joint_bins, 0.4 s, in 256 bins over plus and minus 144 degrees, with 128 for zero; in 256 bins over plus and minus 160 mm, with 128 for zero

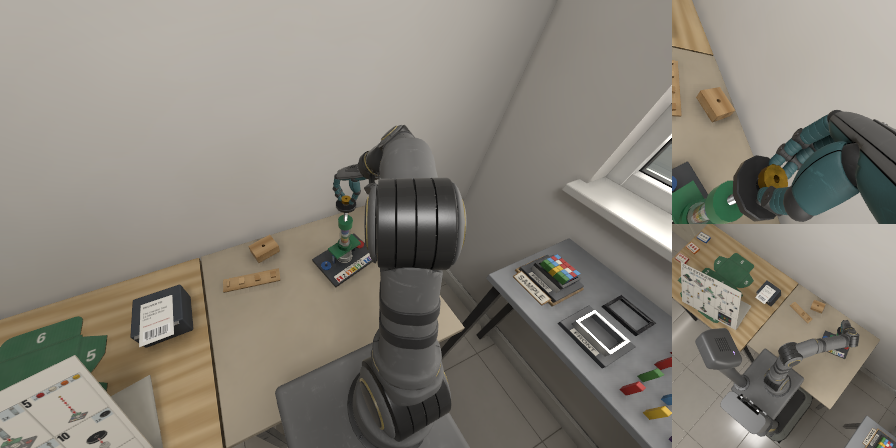R joints 0 14 -32 102 51 57 -86, 486 -110 266, 1 4 -100, 86 51 3, 18, tips 12 23 104, 18 53 105, 3 53 105. Torso joints 579. Base. Camera 12 127 750, 62 -27 -74, -40 -92 0

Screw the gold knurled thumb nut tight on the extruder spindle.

118 120 127 136 97 108 181 8 128 129 127 128 127 128 128 127 128 128 128 128 128
